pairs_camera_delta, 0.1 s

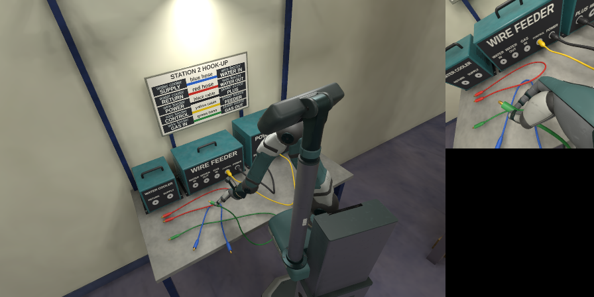R -27 279 1219, -75 65 15, 13 -8 99, 1, tips 20 35 124, 16 58 125, 7 45 63. Base. Camera 1977, -10 -80 -59

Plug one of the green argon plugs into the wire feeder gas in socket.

position x=+8 y=-17 z=+48 rotation rx=-2.8 ry=+7.4 rz=+6.5 grip=-1 thumb thumb_x=+2 thumb_y=+29 thumb_z=-14 index index_x=+6 index_y=-30 index_z=-15 middle middle_x=+0 middle_y=+0 middle_z=+0 | base forward=+0 left=+0 turn_left=+0.0
